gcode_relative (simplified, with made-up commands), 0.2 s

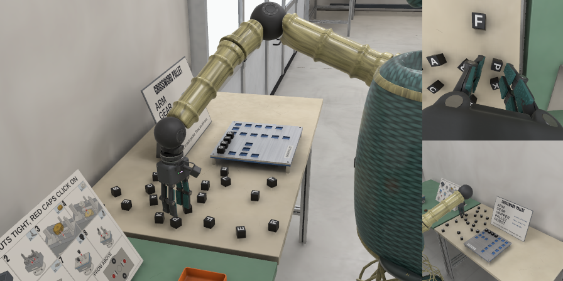R 650 218 69, -1 0 -100, 18 98 0, 42. Base. Camera -72 1139 833, 49 -76 -43, -85 -52 -4

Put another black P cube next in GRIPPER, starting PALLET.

G91 G1 X-0.9 Y2.9 Z-9.4 A0.1 B0.0 C1.1 S42.1
